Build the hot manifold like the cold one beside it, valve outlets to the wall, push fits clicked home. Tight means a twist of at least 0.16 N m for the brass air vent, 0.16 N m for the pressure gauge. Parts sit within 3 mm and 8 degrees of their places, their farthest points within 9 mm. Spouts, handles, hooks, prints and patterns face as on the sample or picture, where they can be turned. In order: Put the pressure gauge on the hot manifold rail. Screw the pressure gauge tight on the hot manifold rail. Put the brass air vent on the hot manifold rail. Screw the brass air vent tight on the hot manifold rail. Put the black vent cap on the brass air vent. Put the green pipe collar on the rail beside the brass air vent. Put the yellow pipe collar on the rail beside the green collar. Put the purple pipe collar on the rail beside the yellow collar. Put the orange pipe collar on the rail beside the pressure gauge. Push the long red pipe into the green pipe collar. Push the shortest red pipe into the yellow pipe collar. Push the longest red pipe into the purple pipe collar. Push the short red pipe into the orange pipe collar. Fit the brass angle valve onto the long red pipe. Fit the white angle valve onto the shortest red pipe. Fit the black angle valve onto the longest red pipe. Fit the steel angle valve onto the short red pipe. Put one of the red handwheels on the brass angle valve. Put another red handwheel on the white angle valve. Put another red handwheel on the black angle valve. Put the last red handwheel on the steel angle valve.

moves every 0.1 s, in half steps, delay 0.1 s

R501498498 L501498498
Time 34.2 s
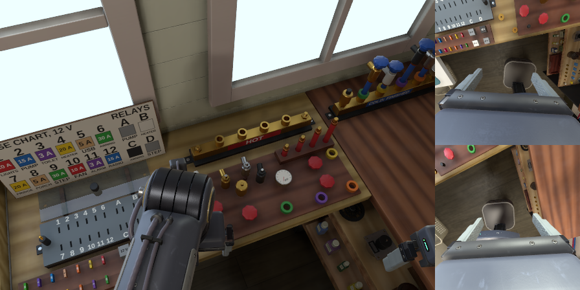C558 R584650287500600500600500506110e621583218 L487655293500600500600500506110e472585217

B503499502
B511498506
R500500500 B523497512
B535495518
B545493523
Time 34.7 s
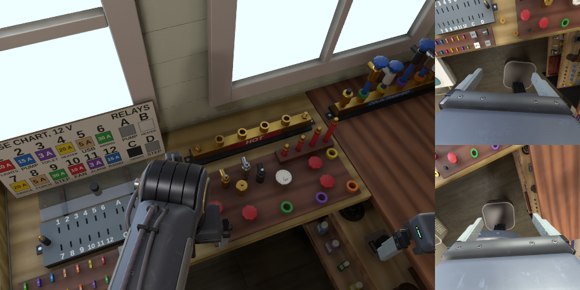C558 R582649294500600500600500508110e621583224 L485655298500600500600500508110e472585221

B553492528
B558492531
B564492534
B565491535
B566491535
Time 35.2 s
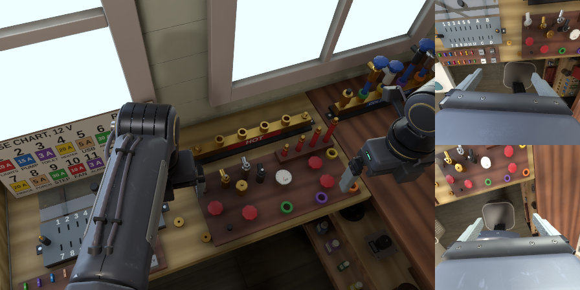C558 R570650328500600500598500519110e617583261 L474655321500600500598500519110e470585241

B564491534
B559492532
B553493529
B545494524
B537495519
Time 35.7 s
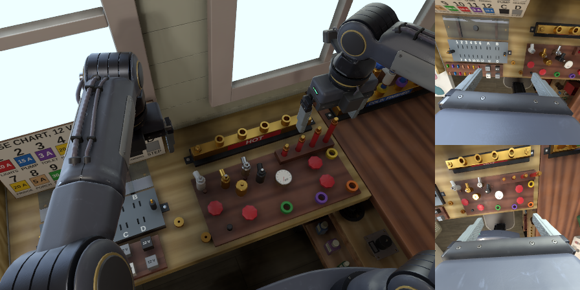C558 R554650362500600500595500531110e609583302 L459655343500600500595500531110e465585264

B525496514
B514498508
hold
hold
hold
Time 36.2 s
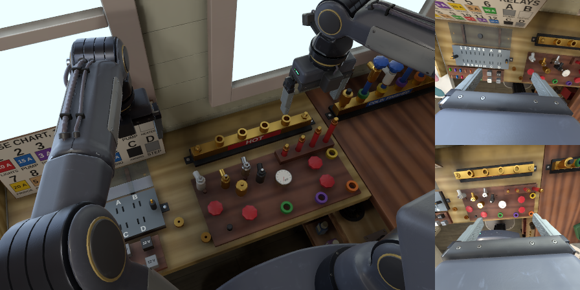C558 R549649371500600500594500534110e605583316 L454655349500600500594500534110e462584272

hold
hold
hold
hold
R499508496500472500460 L494498483
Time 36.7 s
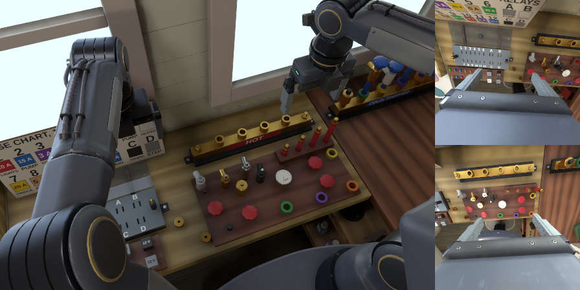C558 R549650371500600500594500534110e604583316 L454655349500600500594500534110e462585272

R499518491500442500460 L483498464
R497534486500424500460 L474498448
R494548481500416500500 L471500438
R492562476500412500466 L470500436
R492568476502408501500 L469498438
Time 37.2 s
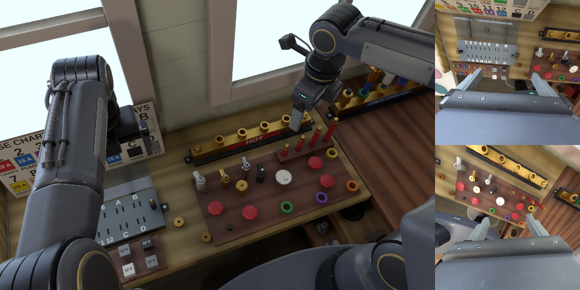C558 R548658368500600500559500581074e605583317 L449655338500600500594500534110e462583264

R492572476502404501500 L470498436
R494570476500404500500 L470498436
R493572478500404500500 L470498436
R494574481499406502500 L469498438
R495574483499412502500 L471500438
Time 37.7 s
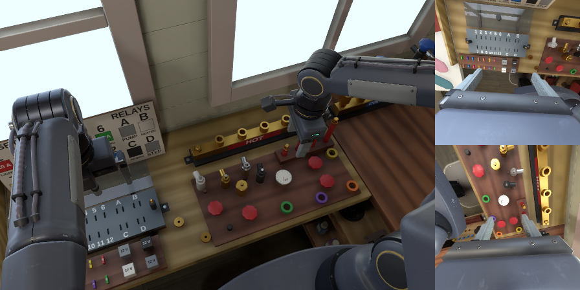C558 R545678362500600500476500597062e604585322 L440655322500600500594500534110e465582250

R496576488500416500500 L471500438
R497574490500430500500 L477498451
R499580491500444500500 L483498464
R500584494502468501500 L492498482
R500582494
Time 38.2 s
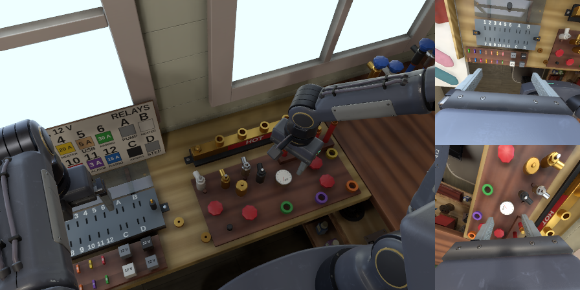C558 R544699360500600500422500563062e600590333 L434655309500600500594500534110e468583240

R501562496
R501538498
R500518500
R503508499
hold
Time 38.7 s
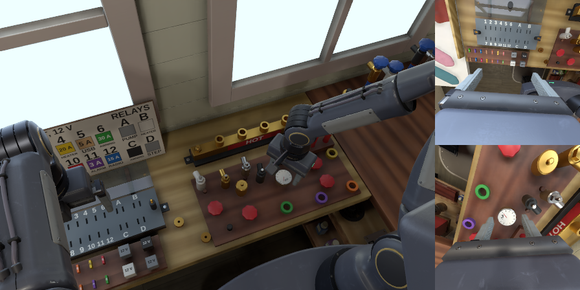C558 R544712359500600500421500562062e594595342 L434655309500600500594500534110e468583240

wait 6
R501498496 L503498497
hold
hold
hold
R501506498
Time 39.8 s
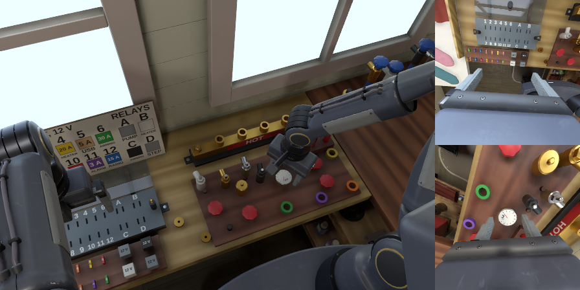C558 R544711359500600500421500562062e594595342 L434655309500600500594500534110e468583240

R501514496
R501522496
R501526496
R501524498
R501516498
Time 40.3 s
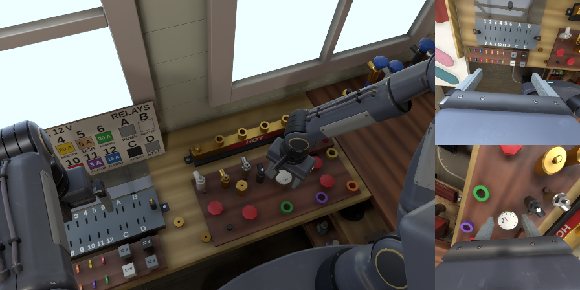C558 R544716359500600500421500562062e592596344 L434655309500600500594500534110e468583240

R501506498500500500500
hold
hold
hold
R503498499500500500471
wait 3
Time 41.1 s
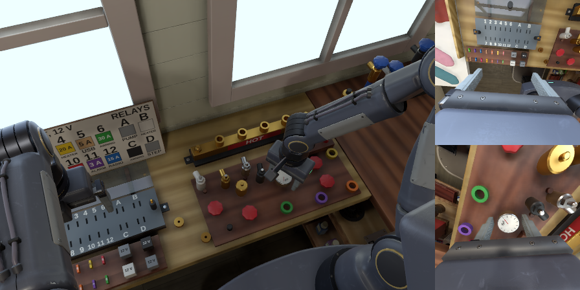C558 R544718359500600500421500562062e591597346 L434655309500600500594500534110e468583240

R500500500
hold
hold
hold
R501490498
R501474498
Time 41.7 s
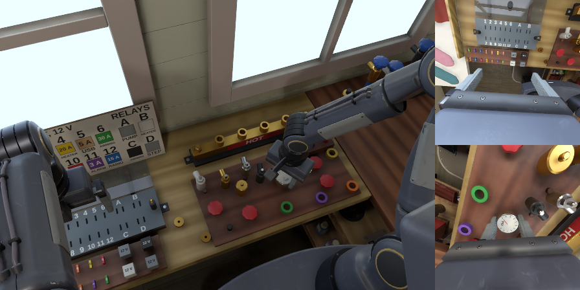C558 R544718359500600500421500562044e591598346 L434655309500600500594500534110e468583240

R503448499
R502420501
R508408514500504500500
R517412536500510500500
R529434562498514499500
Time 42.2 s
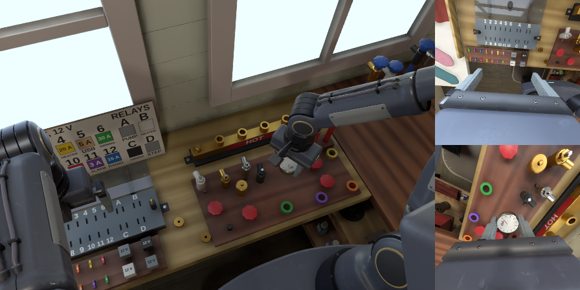C558 R545700361500600500423500563044e598591336 L434655309500600500594500534110e468583240

R536458583498514499500
R540478594500514500500
R542488594502516501500
R543490597502516501500
R544490595500516500500
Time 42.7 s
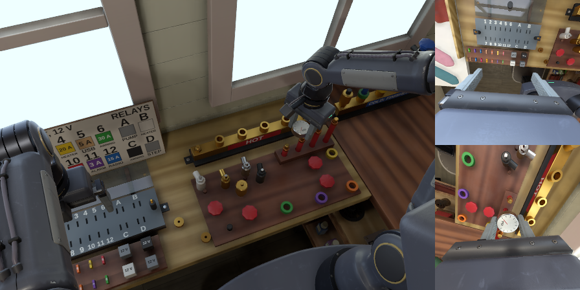C558 R555692384500600499432500574044e603593337 L434655309500600500594500534110e468583240

R542494594500516500500
R542506594503514499500
R534526576503510499500
R523548549502508501500
R510554525
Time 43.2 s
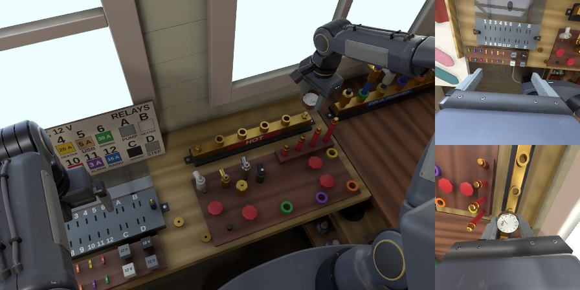C558 R565695408500600499442501581044e603601347 L434655309500600500594500534110e468583240

R505540508
R500522500
R499508497
hold
R501498498
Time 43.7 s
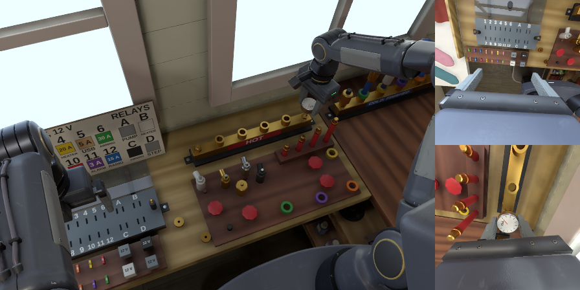C558 R566703410500600500443500582044e603605352 L434655309500600500594500534110e468583240

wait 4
R499504496501502498500
R498512493501504498500
R498516495
R501514498
hold
R501504498
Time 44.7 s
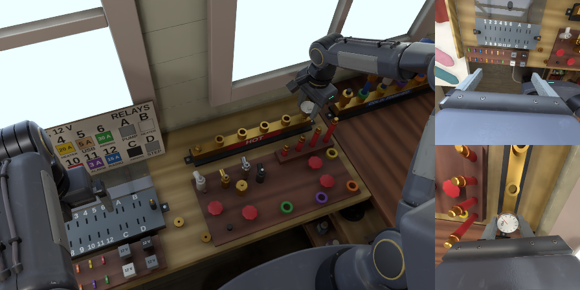C558 R565706409501600500444500583044e602606353 L434655309500600500594500534110e468583240

hold
hold
R501502498500544500500
R501502498500588500500
R501500498500606500500
R501500498500606500500
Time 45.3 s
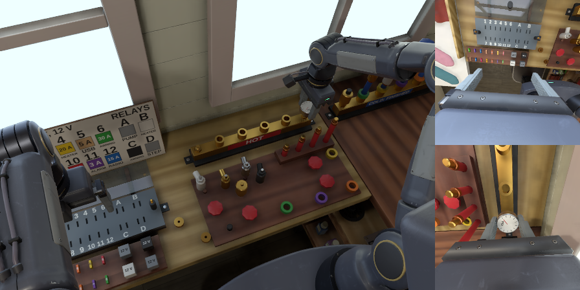C558 R565706409501600500472500596044e600605353 L434655309500600500594500534110e468583240

R501500498500608500500
R501500498500606500500
R501500498500608500500
R503500499500608500500
R503500499500606500500
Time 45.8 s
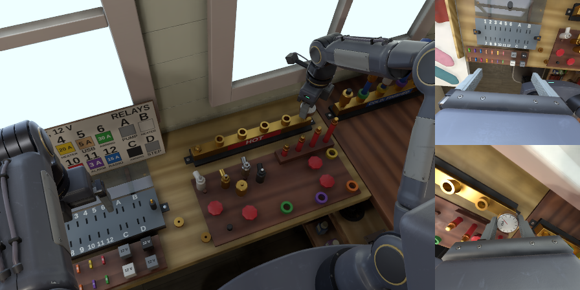C558 R565706410500600499565500576044e593603351 L434655309500600500594500534110e468583240

R503500499500606500500
R503500499500604500500
R503500499501606498500
R503500499501608498500
R503500499500608500500
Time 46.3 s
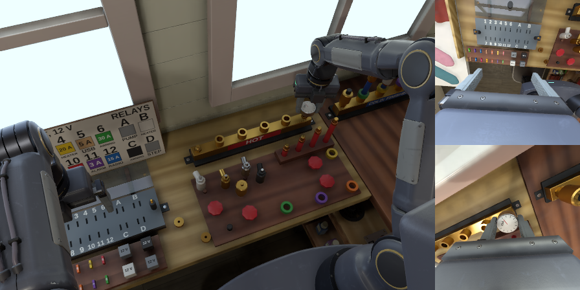C558 R566706410500600500599500488044e585601350 L434655309500600500594500534110e468583240

R503500499500606500500
R503500499501608498500
R501500498500604500500
R501500498500606500500e472502496
R501500498498606499500
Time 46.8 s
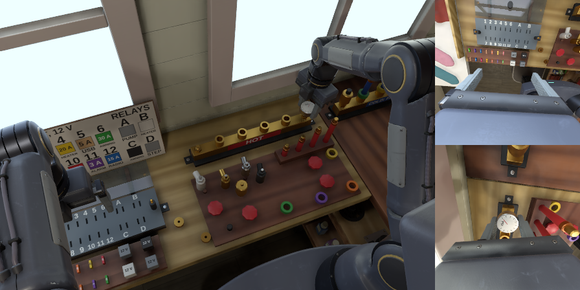C558 R566706410499600500544501410044e577600348 L434655309500600500594500534110e468583240

R501498498500604500500
R501498498500606500500
R501498498498600499500
R501498498500564500500
hold
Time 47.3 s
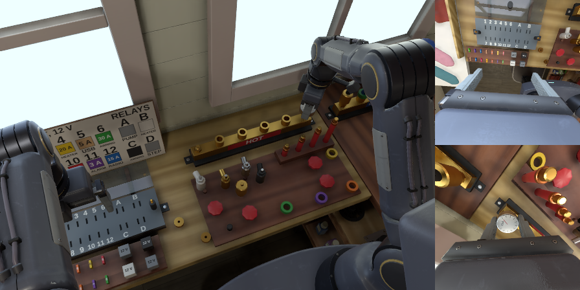C558 R566706409500600501452500412044e568601346 L434655309500600500594500534110e468583240

hold
hold
R503498499500500500513
hold
hold
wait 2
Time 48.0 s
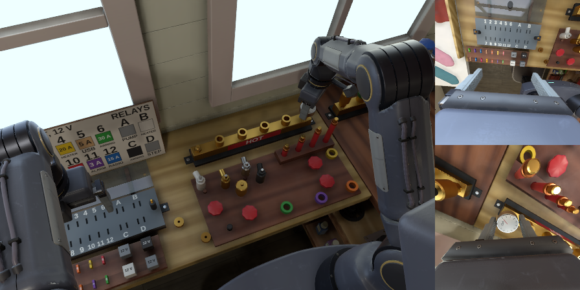C558 R566706409500600501443501418057e567601346 L434655309500600500594500534110e468583240

R501500498
R501500498500476500500
R501500498500432500500
R503498499500402500500
R502498501500392500500
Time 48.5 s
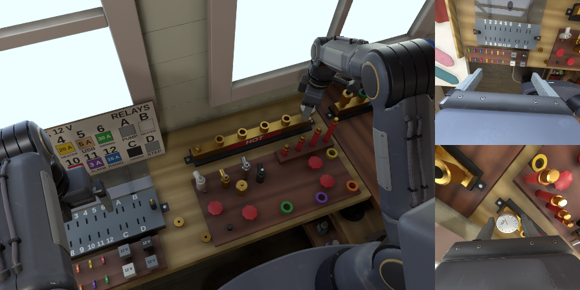C558 R566706409500600500472500404057e569601346 L434655309500600500594500534110e468583240

R500498500500388500500
R500498500500390500500
R500498500500390500500
R500498500500390500500
R501498498500388500500
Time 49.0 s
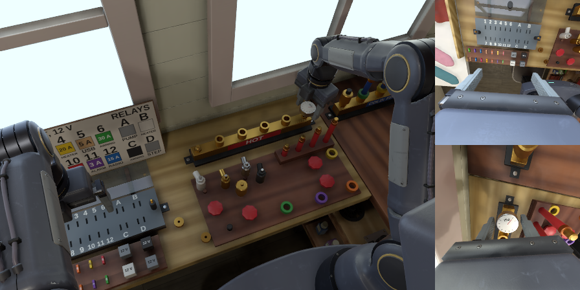C558 R566706410500600500567500426057e579600348 L434655309500600500594500534110e468583240

R499500497500392500500
R499500497500390500500
R501498498500392500500
R501498498500388500500
R501498498498390499500
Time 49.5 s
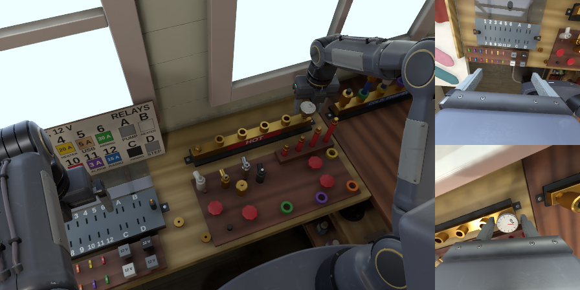C558 R566706410500600500598500518057e588601350 L434655309500600500594500534110e468583240

R501498498500390500500
R499500497500390500500
R499500496500390500500
R501500498500392500500
R501498498500390500500
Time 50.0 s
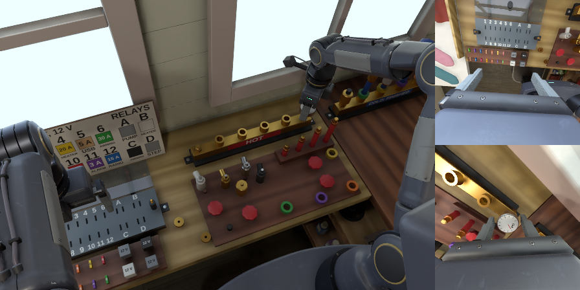C558 R565706409500600500536500593057e595604352 L434655309500600500594500534110e468583240

R501498498500390500500
R501498496500390500500
R501500496500390500500
R501500498500390500500
R503500499500390500500
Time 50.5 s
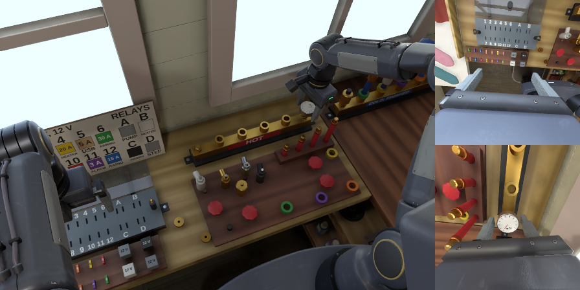C558 R565706409501600500440500580057e602606353 L434655309500600500594500534110e468583240

R503498499500390500500
R503498499500388500500
R501498498500414500500
R501498498499458502500
hold
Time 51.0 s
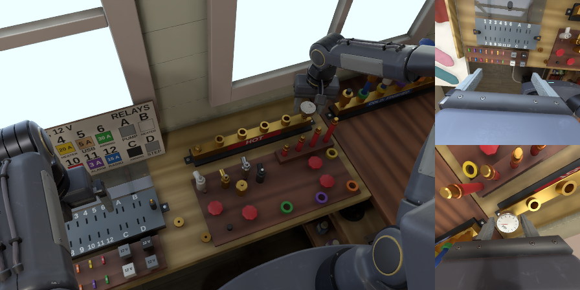C558 R566706409501600500400501503057e608610354 L434655309500600500594500534110e468583240

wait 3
R501500498500500500476
hold
hold
R501498498
hold
hold
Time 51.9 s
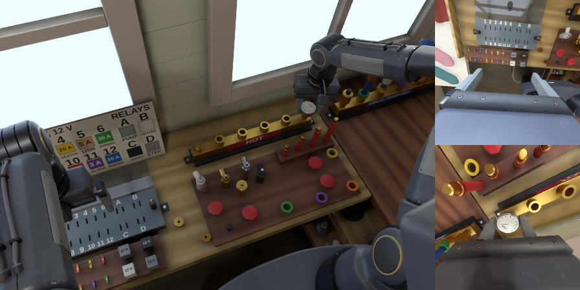C558 R566706409500600500400500502046e608610355 L434655309500600500594500534110e468583240

R501498498502508501500
R501498498501546498500
R501498498500586500500
R501498498500604500500
R501498498501610498500
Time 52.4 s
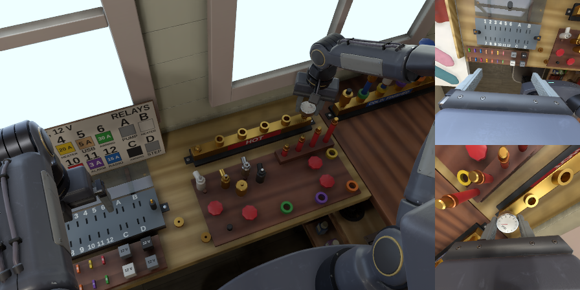C558 R566706409500600500406500533045e606609354 L434655309500600500594500534110e468583240

R501498498501610498500
R501498498500610500500
R501498498500612500500
R501498498500610500500
R501498498500612500500
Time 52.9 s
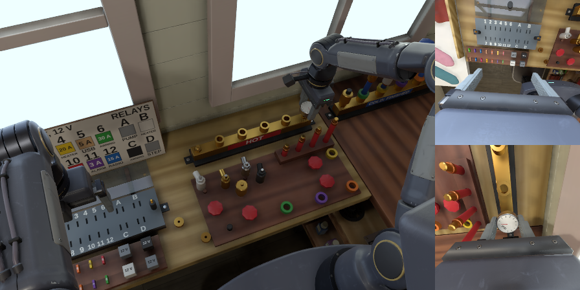C558 R565706409500600500478500598045e600605352 L434655309500600500594500534110e468583240

R501498498498610499500
R501498498498610499500
R501498498500610500500
R501498498500610500500
R503498499498610499500
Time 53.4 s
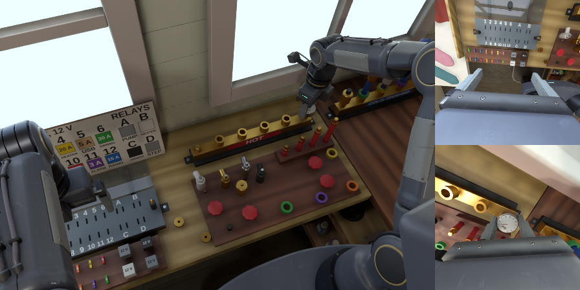C558 R565706410500600500572500569045e592602351 L434655309500600500594500534110e468583240

R503498499500610500500
R503498499500610500500
R503498499500610500500
R503498499500612500500
R503498499500608500500
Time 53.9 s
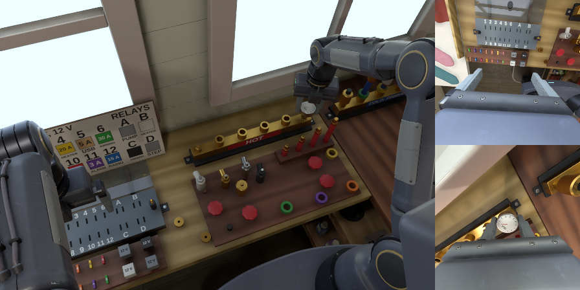C558 R566706410500600500597500474045e584601349 L434655309500600500594500534110e468583240

R503498499500612500500
R503498499500612500500e474500497
R503498499500608500500
R503498499500608500500
R501498498500612500500
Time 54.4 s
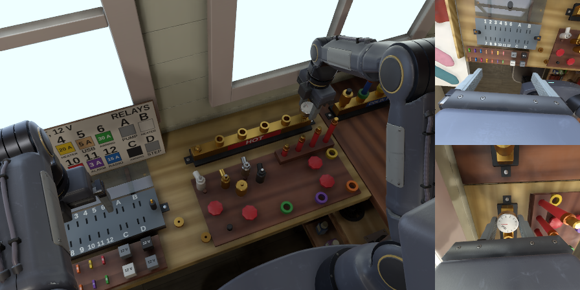C558 R566706409500600500529500404045e576600348 L434655309500600500594500534110e468583240

R501498498500610500500
R501498498500602500500
R503498499500566500500
R503498499500524500500
hold
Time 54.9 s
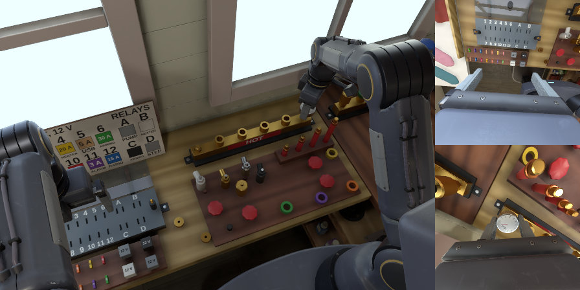C558 R566706409500600500444500417045e567601346 L434655309500600500594500534110e468583240

hold
R503498499500498500512
hold
hold
hold
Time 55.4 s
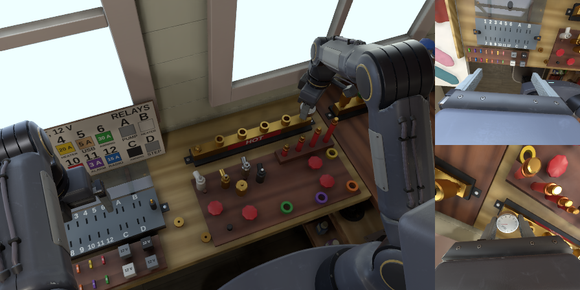C558 R566706409500600500443500418049e567601346 L434655309500600500594500534110e468583240

hold
hold
R501500498500492500500
R501498498500456500500
R501498498500414500500
R500498500500394500500
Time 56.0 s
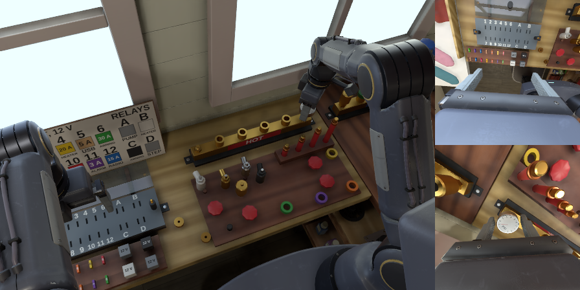C558 R566706409500600500455500411057e568601346 L434655309500600500594500534110e468583240

R500498500500390500500
R500498500499390502500
R503498499499388502500
R503500499500390500500
R501500498500390500500
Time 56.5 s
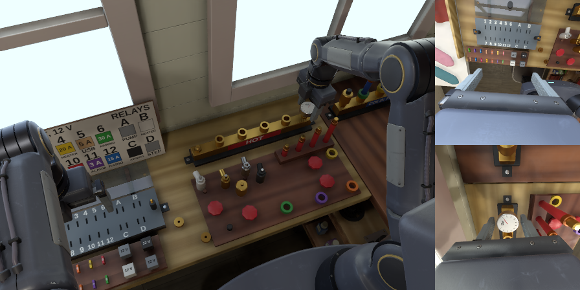C558 R566706410500600500550500414057e578600348 L434655309500600500594500534110e468583240

R498498499500390500500
R500498500500388500500
R501498498499390502500
R501498498499392502500
R499498497500390500500
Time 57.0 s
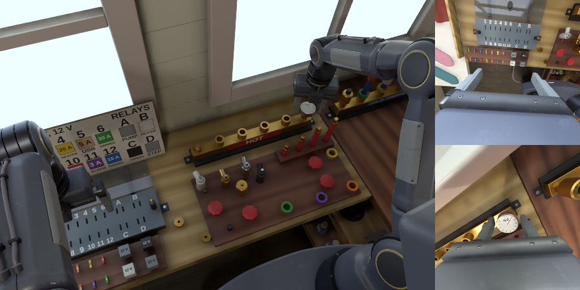C558 R566706410500600500600500498057e587601350 L434655309500600500594500534110e468583240

R499500497500388500500
R501500498500392500500
R501500498500392500500
R499498496500392500500
R499498496500390500500
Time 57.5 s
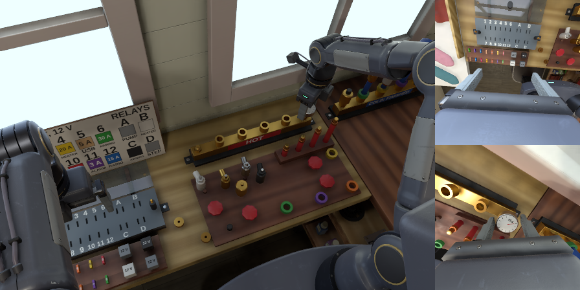C558 R565706410500600500554500584057e595604352 L434655309500600500594500534110e468583240

R501498498500390500500
R501500498499388502500
R501500496499390502500
R503500497500390500500
R503498499500388500500
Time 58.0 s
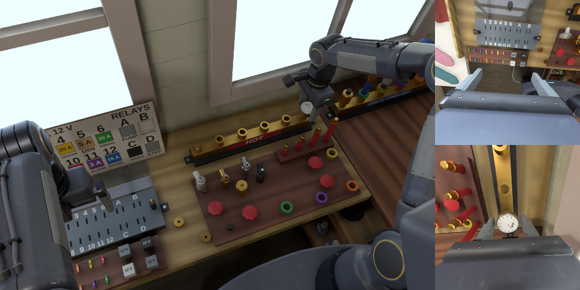C558 R565706409500600500457500590057e602606353 L434655309500600500594500534110e468583240

R501498498500390500500
R501498498502392501500
R501498498502398501500
R503498499500436500500
hold
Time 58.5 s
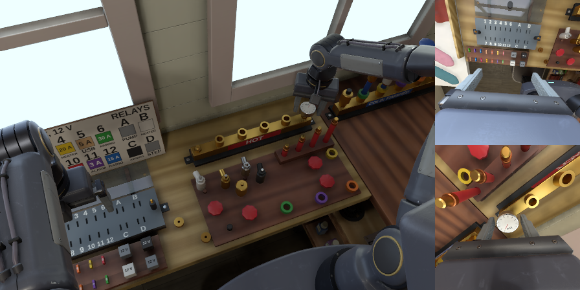C558 R566706409500600501401500513057e608610354 L434655309500600500594500534110e468583240

hold
R499500497
R499500497500500500477
hold
R501498498
hold
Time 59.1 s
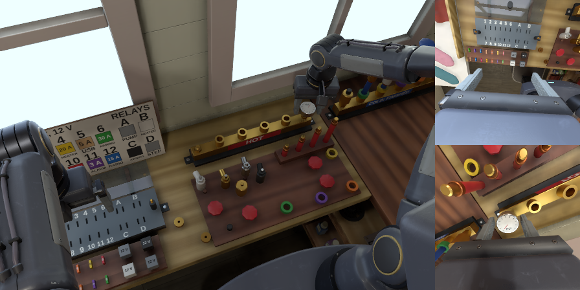C558 R566706409501600500400501502057e608610355 L434655309500600500594500534110e468583240

hold
hold
hold
hold
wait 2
R501498498500508500500
